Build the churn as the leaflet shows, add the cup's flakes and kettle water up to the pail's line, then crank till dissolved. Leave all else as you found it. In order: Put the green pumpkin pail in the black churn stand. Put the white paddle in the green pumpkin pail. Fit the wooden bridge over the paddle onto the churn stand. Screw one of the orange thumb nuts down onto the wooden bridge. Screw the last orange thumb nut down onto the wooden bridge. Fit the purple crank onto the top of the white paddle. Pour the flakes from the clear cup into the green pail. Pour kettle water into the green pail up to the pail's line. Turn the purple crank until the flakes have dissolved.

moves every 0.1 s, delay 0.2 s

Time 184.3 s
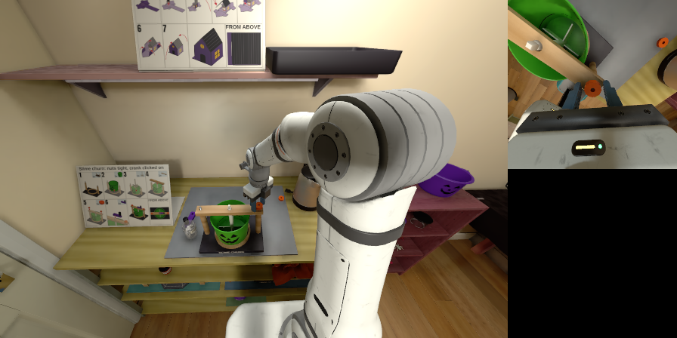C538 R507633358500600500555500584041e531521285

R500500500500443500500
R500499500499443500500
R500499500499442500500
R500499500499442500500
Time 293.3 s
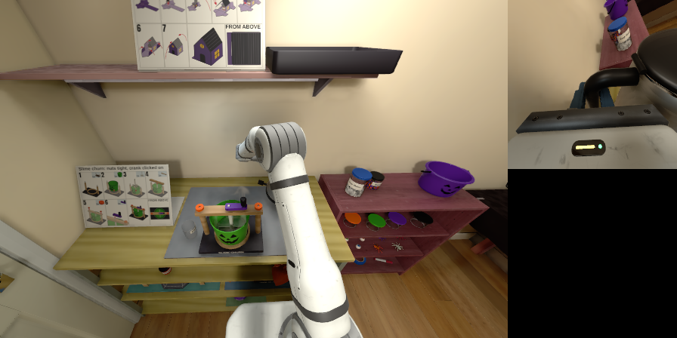C538 R547621426585538537517546413023e520547329

R558498496497508500500
R556499495497508500500
R549501496496506500500
R539503497496505500500
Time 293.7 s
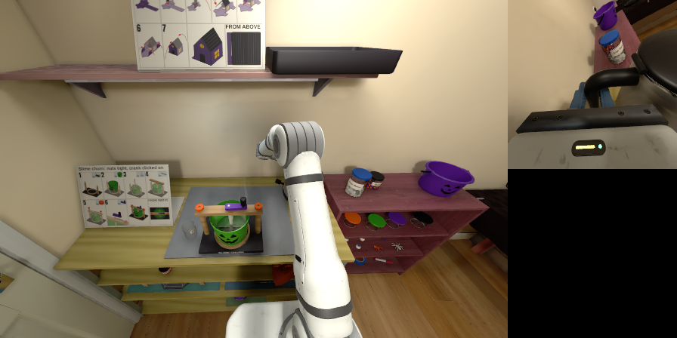C538 R572622425589538527508546412023e530548332

R522508497
R508513497
R499516499495501500500
R498515502494501500500
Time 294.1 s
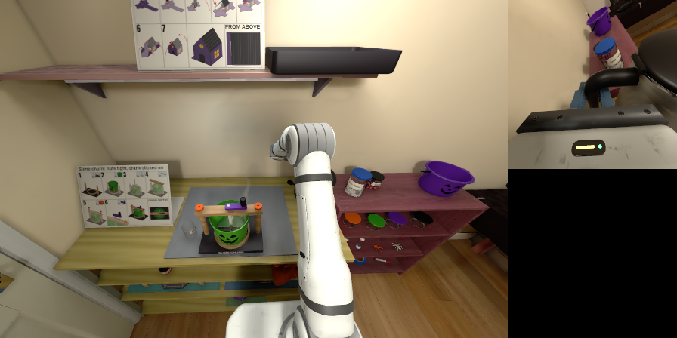C538 R583627425590538523504546411023e535550334

R498516510490500500500
R498517516485500500500
R498517521482500500500
R499517522483499499500
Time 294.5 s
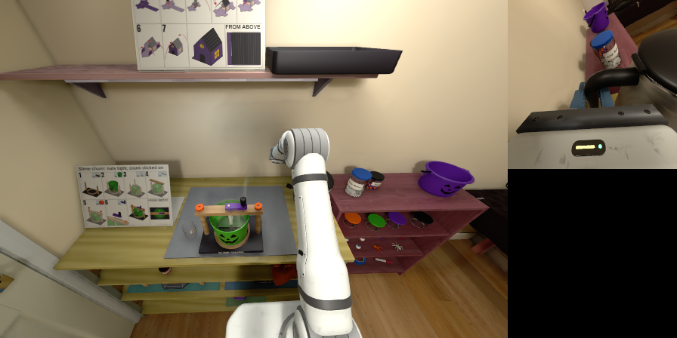C538 R583634429590541518502536407023e535557341

R500517520484498498500
R499518517484499499500
R498515513486500500500
R498512510488500500500
